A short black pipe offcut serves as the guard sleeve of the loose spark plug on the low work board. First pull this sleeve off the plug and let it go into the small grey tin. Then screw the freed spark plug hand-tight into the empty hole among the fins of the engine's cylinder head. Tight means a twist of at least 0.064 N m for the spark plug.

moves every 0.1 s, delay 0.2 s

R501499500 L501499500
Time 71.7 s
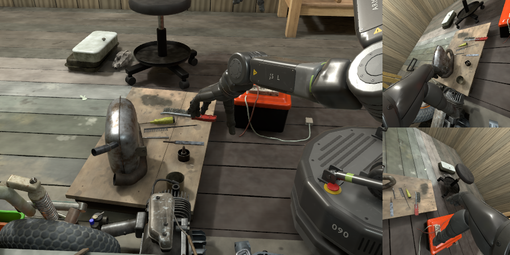C535 R554584557500600500435500576096t515488623i521606624m504606625r487607622l472604602e639527579 L520627442500600500565500424096t515512623i521394624m504394625r487393622l472396602e574555359

hold
Li501500500r500511501l500502501
Li502500500m501500500r500542494l502524507
Li502500500m502500500r502563467l506554496
Lr503549448l507560468
Ll505537455
Lr501503481l501510466
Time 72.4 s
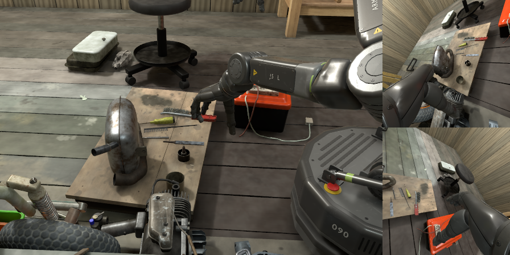C535 R554584557500600500436500576096t515488623i521606624m504606625r487607622l472604602e639527579 L520627442500600500565500424096t515512623i523395624m505394625r489451601l476439605e574555359

Ll500500486
Lr500500498l500498495
R501503500 L501502499r500499496l500499497
R501509500e498510503 L501507499e502510502
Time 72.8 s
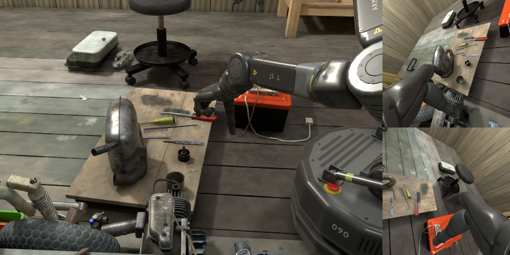C535 R554584557500600500436500576096t515488623i521606624m504606625r487607622l472604602e639527579 L520627442500600500565500424096t515512623i523394624m506394625r490460570l479462562e574555359

R501512500e496514505 L501510499r500500498e504514503
R501506500e497511505 L500506500r500500499e504513503
R500495500 L500498501
hold
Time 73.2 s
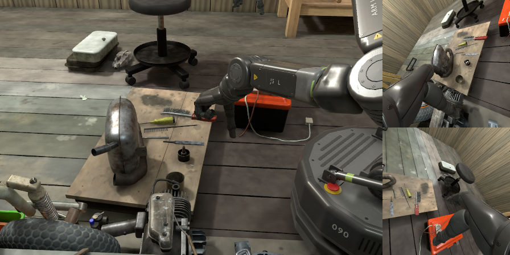C535 R554588558501600500436501577096t515488623i521606624m504606625r487607622l472604602e638532581 L520630442501600500565499424096t515512623i523394624m506394625r490460567l478461560e576558360

hold
L500500500
hold
L500500502t500497501i500506501m500503500
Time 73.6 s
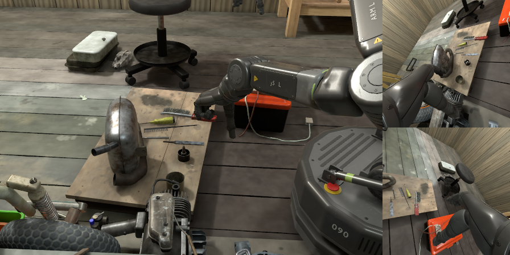C535 R554587557500600500436500576096t515488623i521606624m504606625r487607622l472604602e638531581 L520630442500600500565500424096t515512623i523394624m506394625r490460566l478461560e576559360

L498506508500498501500t500491501i500512501m500509500
L494514518501496501500t500488501i501514501m500512500
L490521528501495501500t500488500i501512500m500512500
L488527535501495501500t500489500i500511500m500512500
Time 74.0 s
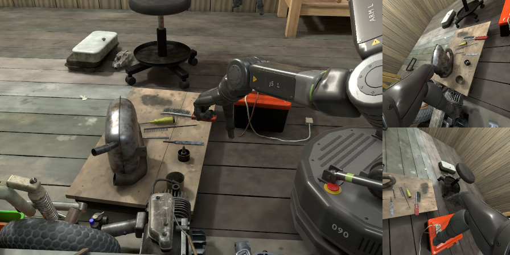C535 R554587557500600500436500576096t515488623i521606624m504606625r487607622l472604602e638531581 L520631444500600500566500425088t515506624i523404626m506400625r490460566l478461560e576564363

L488530538501495502500t500488500i500510500m500512500
L487531540501495502500t500493500i500504500m500511500
L487531541501495502500t500495500i500504500m500505500
L487531541501495501500t500496500m500503500
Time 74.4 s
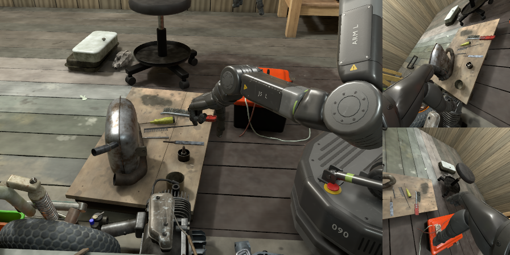C535 R554587557500600500436500576096t515488623i521606624m504606625r487607622l472604602e638531581 L514645461498600501572502430057t515490624i524419626m506418625r490460566l478461560e573583377

L487532541502495501500l501500499
L486531541502495502500t500489499i499506499m500506499r500500497l501500497
L487532540501495502500t500499500i500501500m500501500r500500499l501500500
L487532540501495502500i500498500r500500501l500500501
